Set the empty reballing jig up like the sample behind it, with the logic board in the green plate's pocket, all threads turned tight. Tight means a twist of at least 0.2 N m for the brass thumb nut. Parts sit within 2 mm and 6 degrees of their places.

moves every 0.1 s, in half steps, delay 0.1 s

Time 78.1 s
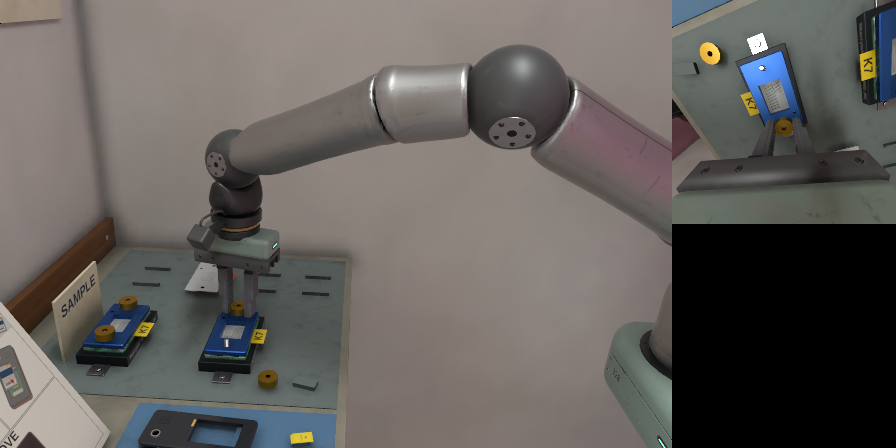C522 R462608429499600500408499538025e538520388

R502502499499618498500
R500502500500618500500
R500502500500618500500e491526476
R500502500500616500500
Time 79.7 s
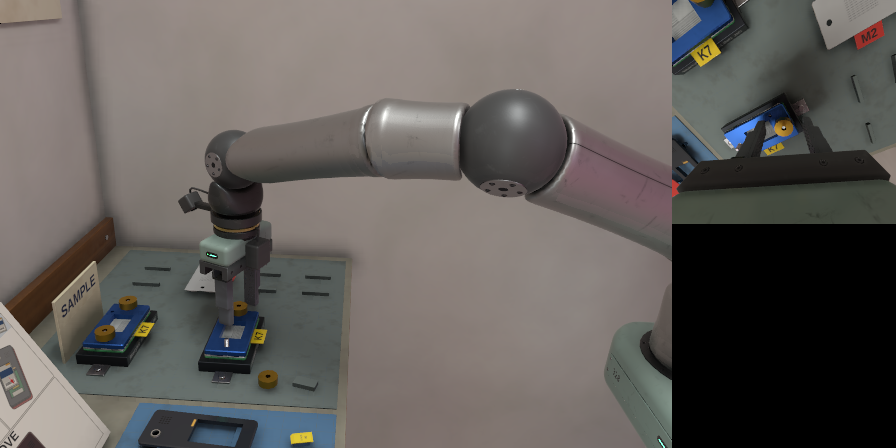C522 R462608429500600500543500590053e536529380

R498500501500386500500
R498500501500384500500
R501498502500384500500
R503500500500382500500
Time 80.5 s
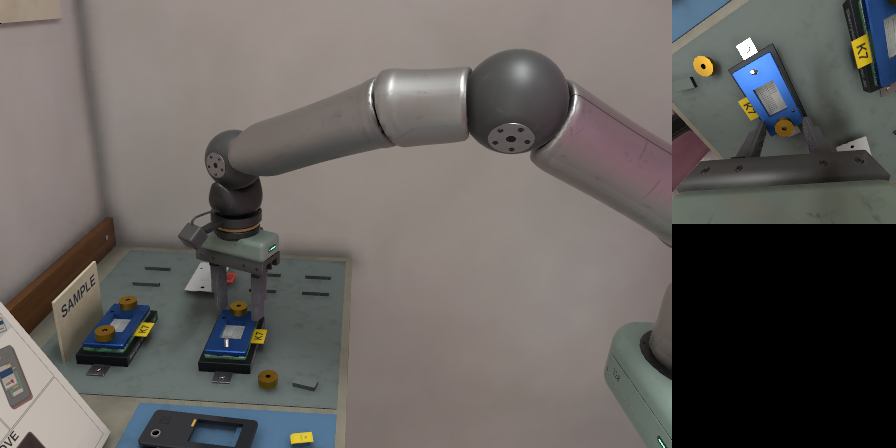C522 R462608429500600500405500532053e538520389

R500498503500382500500
R500500500500384500500
R499500498500384500500
R500500500500382500500e506490523
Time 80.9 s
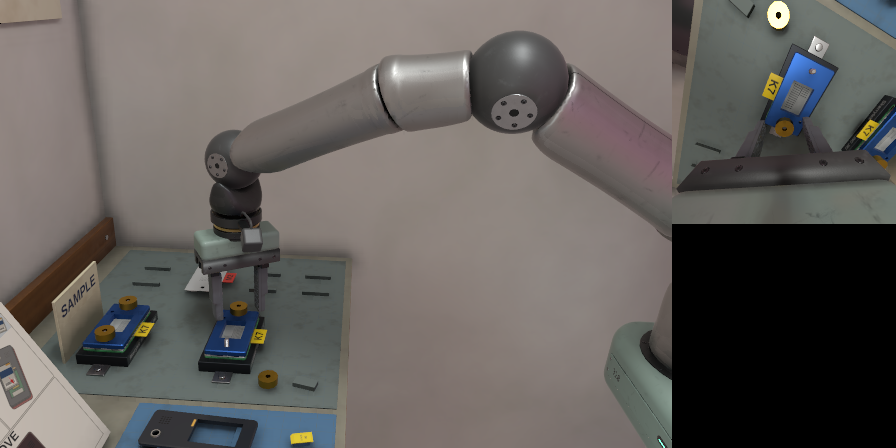C522 R462608429500600500416500446053e539516395

R500500500500382500500
R502500499500384500500
R500500500500384500500
R500500500500384500500
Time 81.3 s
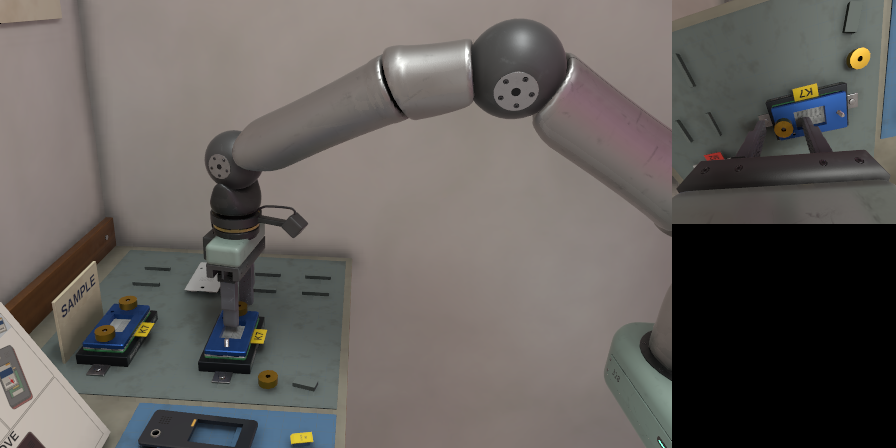C522 R462608429500600500490500400053e541514401

R500500500500384500500
R501500502500382500500
R500500500500382500500e504496525
R500500500500384500500
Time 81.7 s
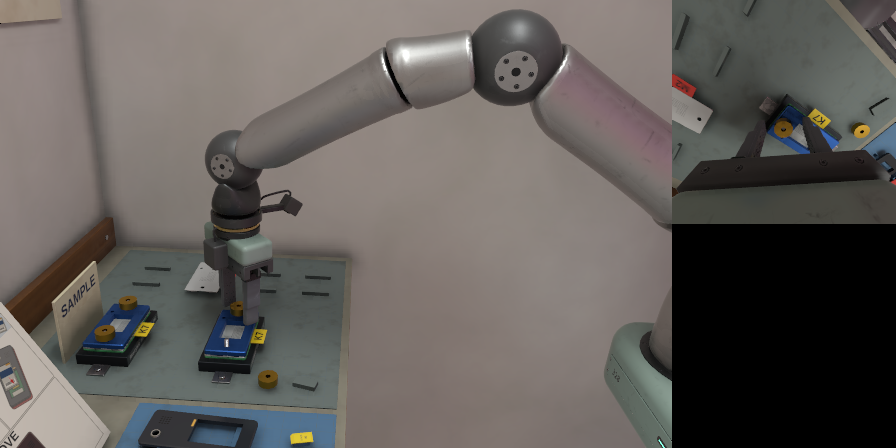C522 R463608429500600500572500430053e542512408

R500500500500384500500
R501500502500382500500
R500500500500382500500
R499500498500384500500
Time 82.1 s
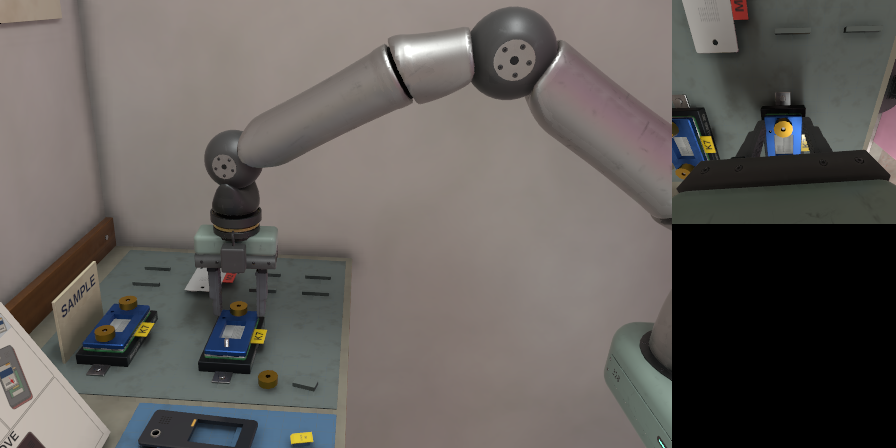C522 R463608429500600500599500513053e543511415

R500500500500384500500
R500500500500392500460
R500500500500432500460e502500512
R500500500500476500461
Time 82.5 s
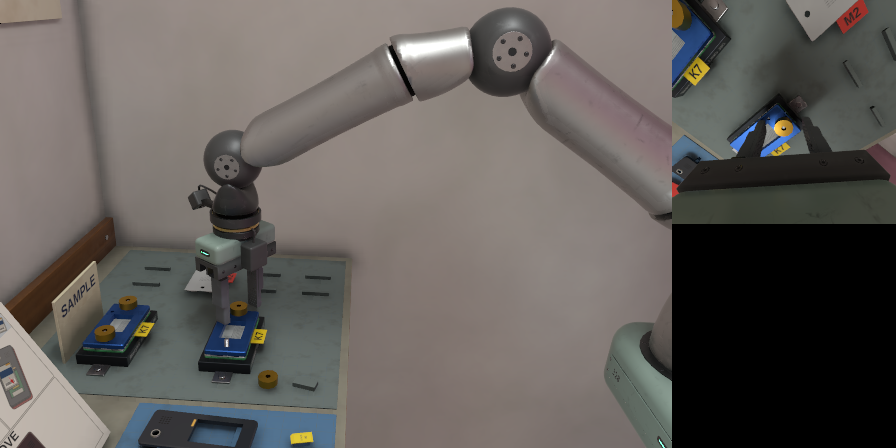C522 R462608429500600500554500584039e544512422

hold
R500500500500510500500
R500500500500552500500
R500500500500594500500
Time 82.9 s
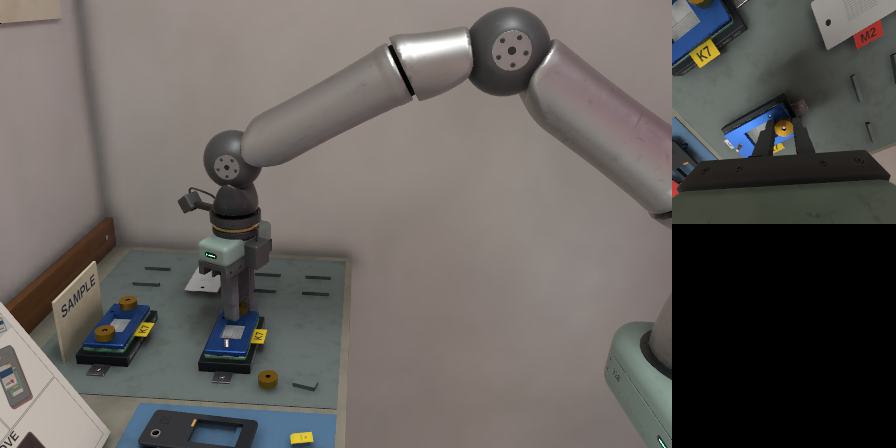C522 R462608429500600500547500588025e544512421

R500500500500614500500
R500500500500618500500
R500500500500618500500
R501500502500616500500
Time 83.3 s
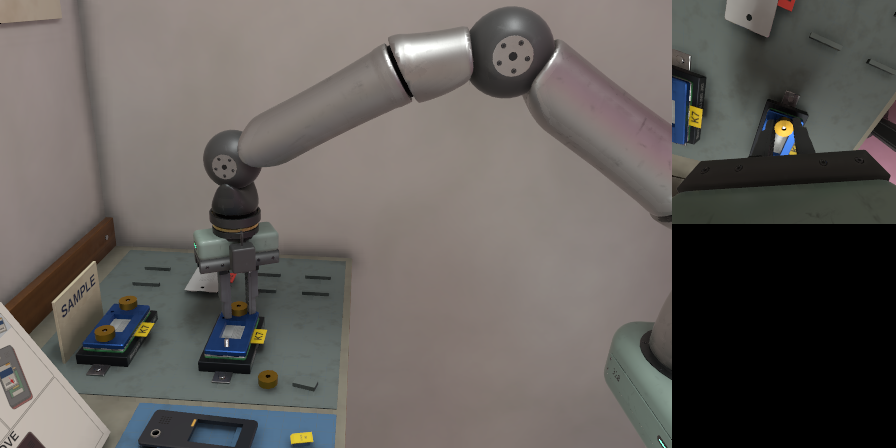C522 R462608429500600500596500527025e543512416

R501500502500616500500e496502462
R501500502500618500500
R503500500502618499500
R503500500502616499500
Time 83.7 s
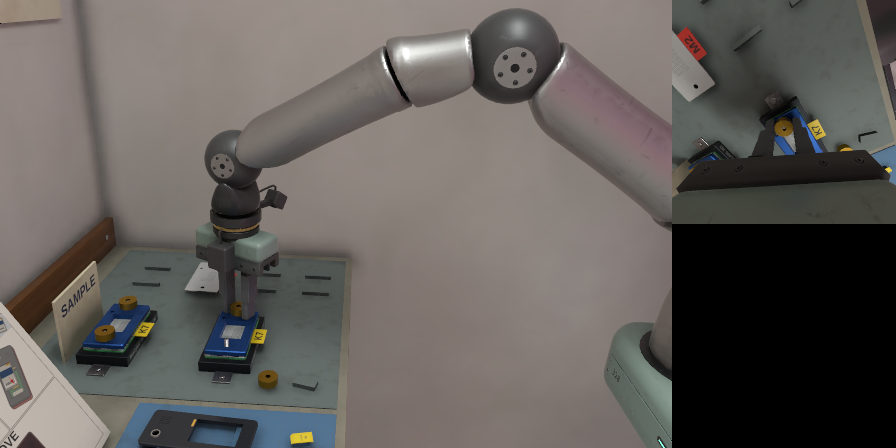C522 R462608429500600499581500442025e542512409

R503500500502616499500
R503500500500618500500
R503500500499618498500
R503500500499616498500
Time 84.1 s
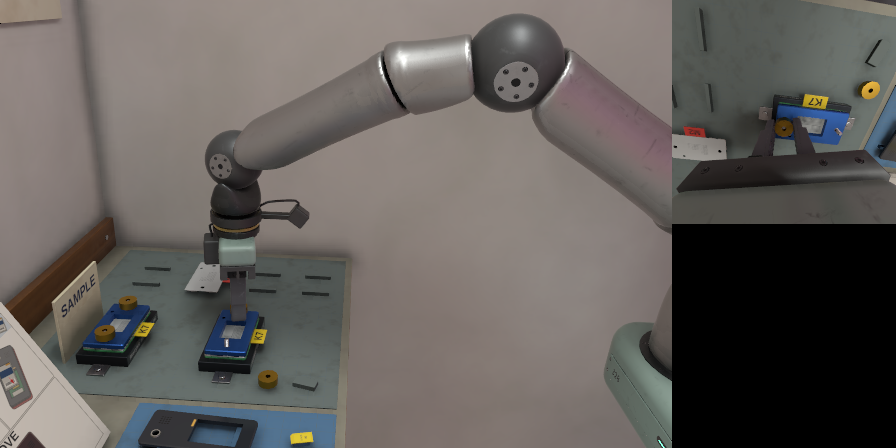C522 R462608429499600500506500400025e541513402

R503500500499616498500e491516463
R503500500500618497500
R502502499502618499500
R502502499500616500500
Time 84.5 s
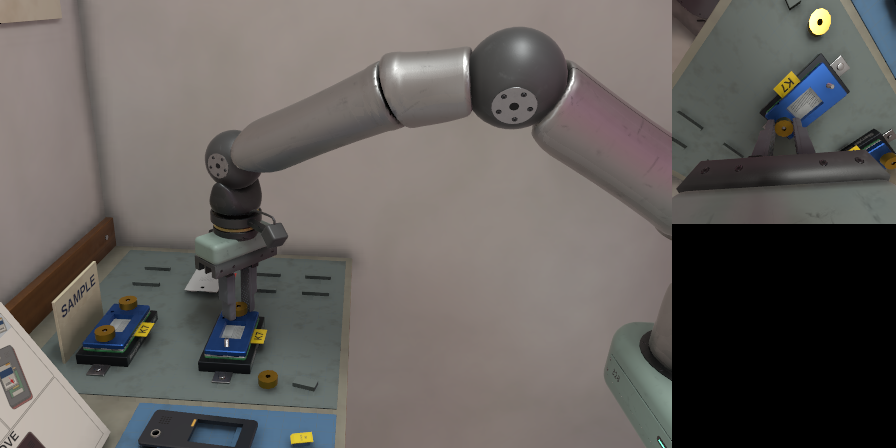C522 R462608429500600500425499433025e539516395

R502502499500616500500
R502502499500618500500
R502502499500618500500
R502502499500618500500
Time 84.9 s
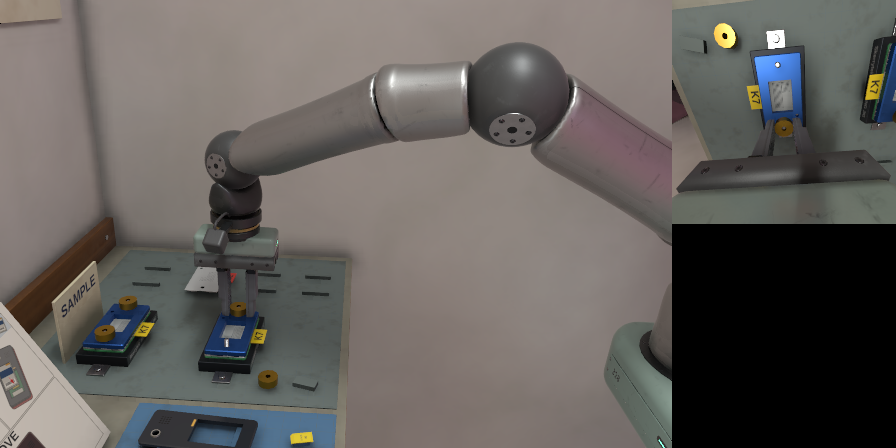C522 R462608429499600500401499517025e538520389

R502502499500616500500e492524473
R502502499500616500500
R502502499499618498500
R500502500499618498500
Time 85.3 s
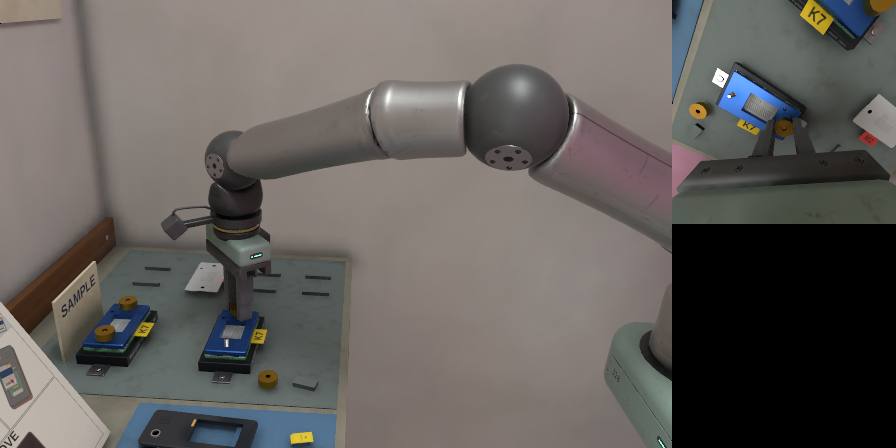C522 R462608429500600500451500587025e537524384

R500502500500618500500e494526479
R500502500500610500500
R500502500500568500500
R500500500500524500500
